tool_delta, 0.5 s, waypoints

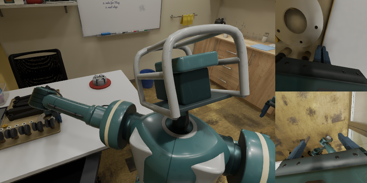R 615 502 484, 0 100 1, 41 1 -91, 110. L -519 716 724, 0 100 2, 92 -1 40, 4. Base. Camera 733, 0 56 83, 100 1 0

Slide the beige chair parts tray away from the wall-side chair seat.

R500500500 L416665501500500489496 B500500500
